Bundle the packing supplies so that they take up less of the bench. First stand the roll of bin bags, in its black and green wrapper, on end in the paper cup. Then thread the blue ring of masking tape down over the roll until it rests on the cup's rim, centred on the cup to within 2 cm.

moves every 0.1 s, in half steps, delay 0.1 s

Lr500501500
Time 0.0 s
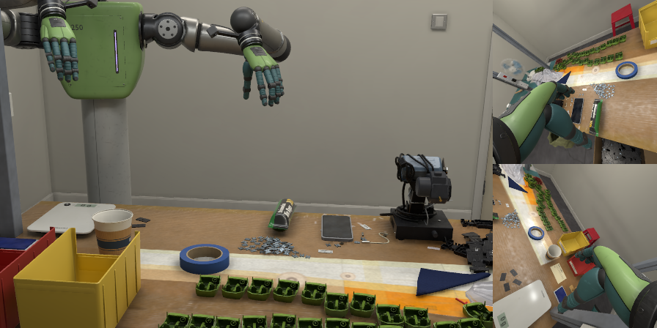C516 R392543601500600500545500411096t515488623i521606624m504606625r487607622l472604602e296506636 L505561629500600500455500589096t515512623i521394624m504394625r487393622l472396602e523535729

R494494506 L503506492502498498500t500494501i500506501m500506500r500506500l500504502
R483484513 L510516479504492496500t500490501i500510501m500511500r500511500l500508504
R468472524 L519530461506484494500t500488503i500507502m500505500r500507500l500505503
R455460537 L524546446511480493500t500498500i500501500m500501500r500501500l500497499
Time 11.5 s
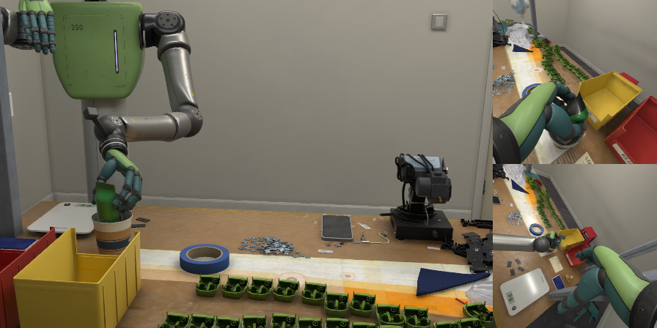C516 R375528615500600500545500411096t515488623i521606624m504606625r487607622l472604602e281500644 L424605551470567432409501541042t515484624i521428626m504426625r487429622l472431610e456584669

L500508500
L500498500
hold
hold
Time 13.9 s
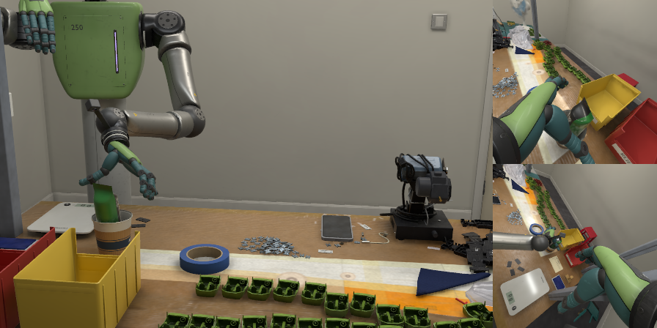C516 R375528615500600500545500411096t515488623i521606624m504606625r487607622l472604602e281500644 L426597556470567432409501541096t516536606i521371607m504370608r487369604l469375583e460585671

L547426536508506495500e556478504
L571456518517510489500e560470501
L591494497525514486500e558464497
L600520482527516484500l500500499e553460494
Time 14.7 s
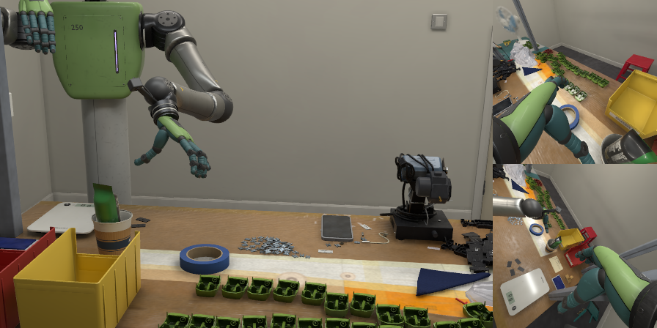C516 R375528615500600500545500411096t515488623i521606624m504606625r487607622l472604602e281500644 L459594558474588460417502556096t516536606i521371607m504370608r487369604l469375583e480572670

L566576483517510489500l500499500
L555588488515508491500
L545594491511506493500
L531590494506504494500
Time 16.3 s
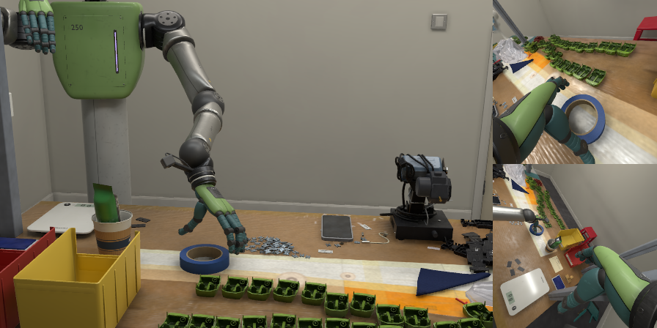C516 R375528615500600500545500411096t515488623i521606624m504606625r487607622l472604602e281500644 L476635554480595476423500564096t515532610i521375611m504375612r487375610l471380590e471574666

L502524500500500498500t500497503i500504504m500504504r500506504l501505504
L500512500t500497502i500507505m500505504r500506504l500504504
Lt500497502i500508505m500506504r500505503l500504504
Lt500497502i500507505m500506504r500504503l500504504
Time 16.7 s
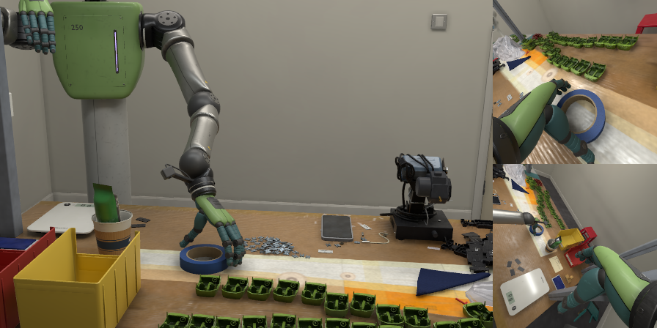C516 R375528615500600500545500411096t515488623i521606624m504606625r487607622l472604602e281500644 L476639554481595476423500564096t515528614i521381617m504381618r487382615l472386595e469574665

Lt500496502i500506503m500506503r500504503l500505504
Lt500495503i500507504m500505503r500504503l500506505
Lt500495503i500506504m500505503r500505503l500507505
Lt500495503i500505503m500504503r500505503
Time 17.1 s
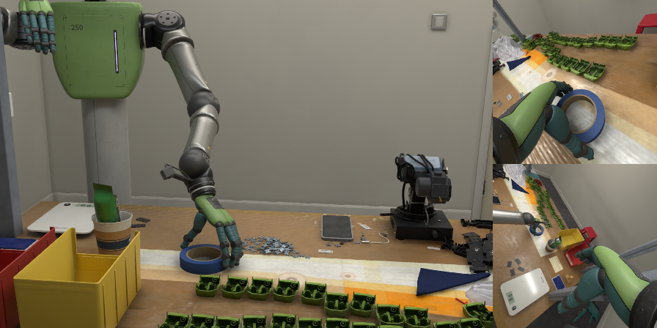C516 R375528615500600500545500411096t515488623i521606624m504606625r487607622l472604602e281500644 L476639554481595476423500564096t515523617i521390622m504388622r488387619l472394601e469574665

Lt500496503i500507503m500505503r500506502
Lt500495503i500502501m500505502r500506501l500501501
Lm500506501r500505501
Lt500498500m500505500r500506501l500502501
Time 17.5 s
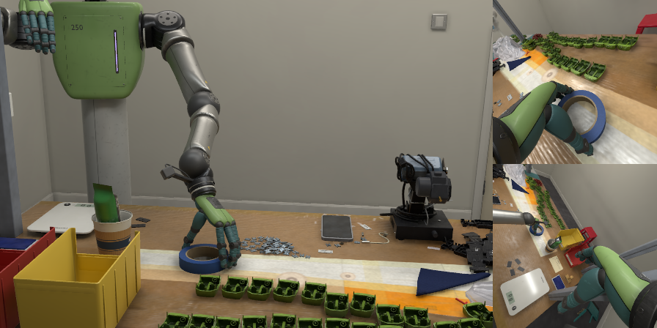C516 R375528615500600500545500411096t515488623i521606624m504606625r487607622l472604602e281500644 L477639554481595476423500564096t515519620i521393624m504394625r488395621l472398603e469574665

Lm500504500r500506500l500504502
L500502500t500491503i500504501m499500500r500503500l500501501
Lt500482506i500508503m500502501
Lt500474507i500511504m500504501r500499500
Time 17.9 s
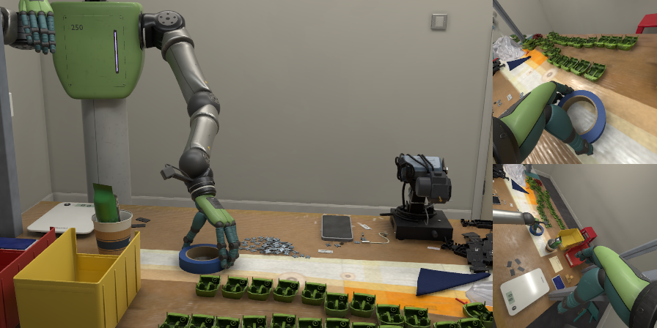C516 R375528615500600500545500411096t515488623i521606624m504606625r487607622l472604602e281500644 L477639554481595476423500564096t515518620i521394624m504397625r488401622l472402605e469574665

Lt500473506i500512504m500506501
L502502500
L502488500t500475505i499514504e514496503
L502470500
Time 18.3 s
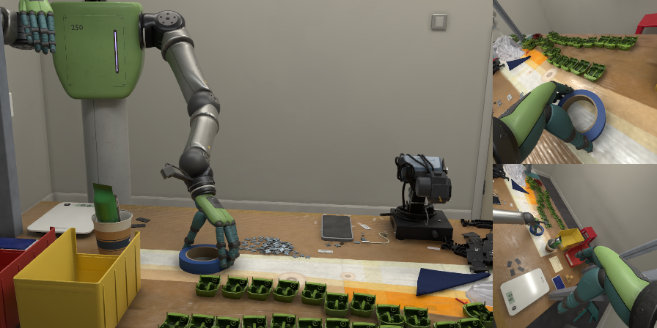C516 R375528615500600500545500411096t515488623i521606624m504606625r487607622l472604602e281500644 L476638554480595477423500564096t515515622i522393624m504396626r488400622l472401605e470573665

L496444498498498500500
L490424499
L482410497500496502500t500476505i499516504m501513500r500503500l500502501
L476404496500492500500
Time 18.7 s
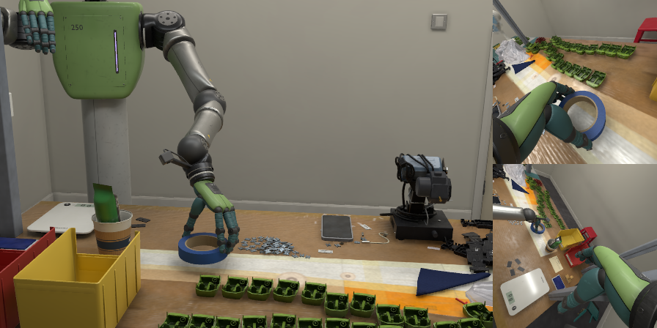C516 R375528615500600500545500411096t515488623i521606624m504606625r487607622l472604602e281500644 L475625554481595476422500563096t515513623i522394624m503396626r488400622l472401605e475572667

L468398495500490500500e509476487
L466400495500490500500e505472482
L462404495500490500500
L454408494500490500500i498515503m502510500r500503501
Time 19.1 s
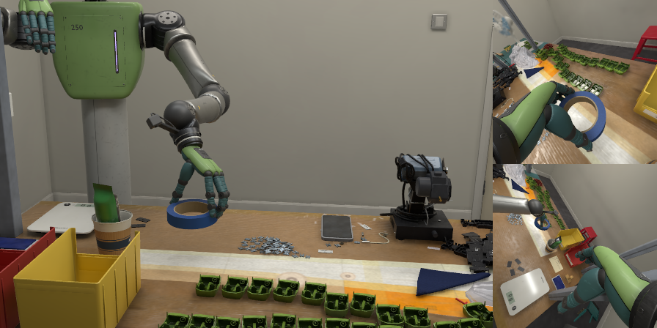C516 R375528615500600500545500411096t515488623i521606624m504606625r487607622l472604602e281500644 L469604553483595474418500557096t515514622i522395625m503397625r488402621l472402606e476567663

L440416493500490500500
L426432494502490500500
L412452491502490500500
L402472490500492500500
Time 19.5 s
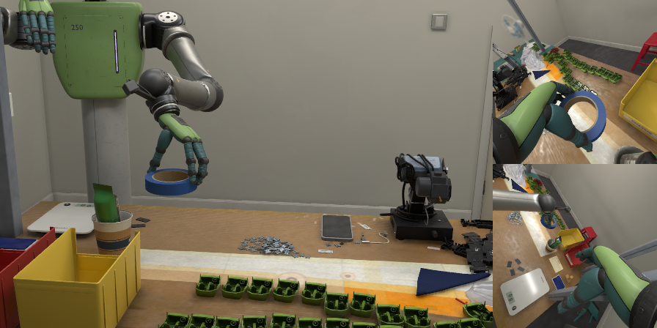C516 R375528615500600500545500411096t515488623i521606624m504606625r487607622l472604602e281500644 L455587552485595473413500550096t515515622i521396625m504397625r488403622l472402606e467562656

L398490490500492500500r500501500e436486469
L398502492500492500500
L408506493500492500500
L422508494500494500500
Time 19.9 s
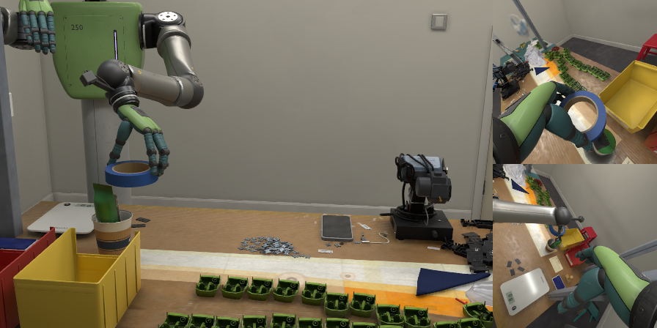C516 R375528615500600500545500411096t515488623i521606624m504606625r487607622l472604602e281500644 L434586550486595472410500544096t515515622i521396625m504397625r488403622l472402606e452560650

L444506494500496500500
L462502497
L480500498
hold
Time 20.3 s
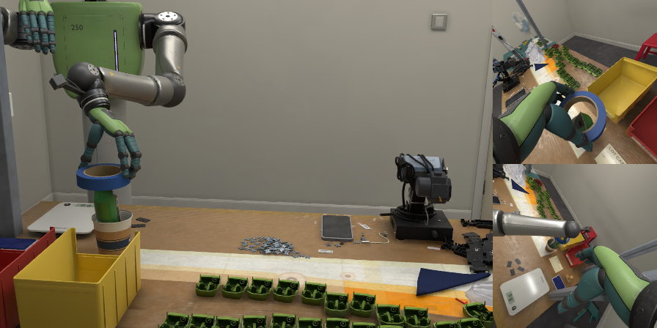C516 R375528615500600500545500411096t515488623i521606624m504606625r487607622l472604602e281500644 L422587549487595472409500542096t515515622i521396625m504397625r488403622l472402606e445559649

hold
hold
L506512504
L508526507
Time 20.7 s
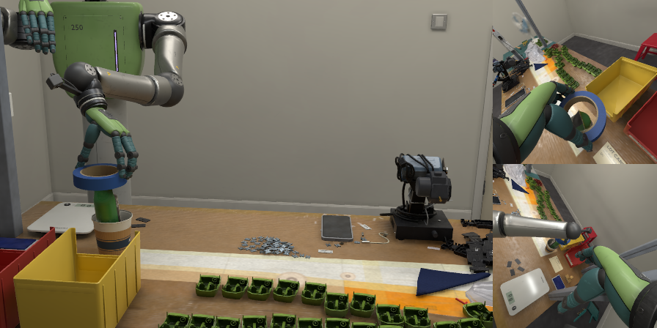C516 R375528615500600500545500411096t515488623i521606624m504606625r487607622l472604602e281500644 L422588550487595472409500542096t515515622i521396625m504397625r488403622l472402606e445559649

L506536504
L502540504t500476505i497514503m502511501
L502546506
L503546508
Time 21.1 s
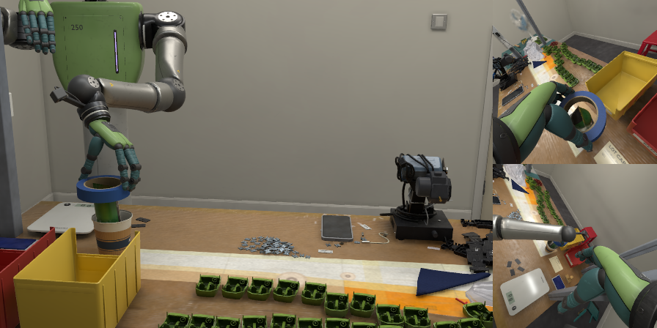C516 R375528615500600500545500411096t515488623i521606624m504606625r487607622l472604602e281500644 L423596551487595472409500542096t515515622i521396625m504397625r487403622l472402606e446563651

L507548515e513522513
L508544521
L508534521
L505524514
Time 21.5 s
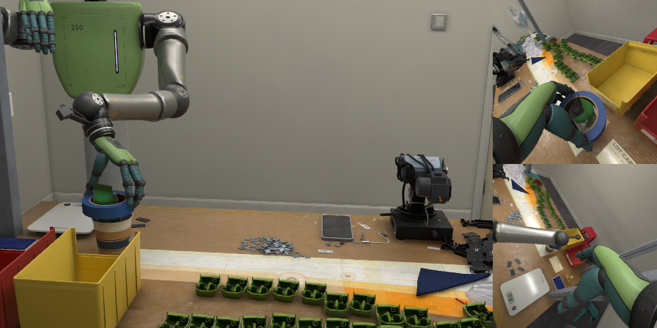C516 R375528615500600500545500411096t515488623i521606624m504606625r487607622l472604602e281500644 L425606554487595472409500542096t515515622i521396625m504397625r487403622l472402606e449569654

L501514508
hold
hold
hold
hold
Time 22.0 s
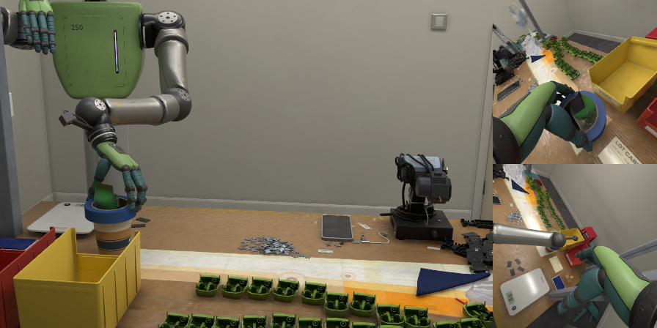C516 R375528615500600500545500411096t515488623i521606624m504606625r487607622l472604602e281500644 L425607555487595472409500542096t515515622i521396625m504397625r487403622l472402606e449570655

L500502500
L500506500t499477505
L500508500
L500508500
L500506500
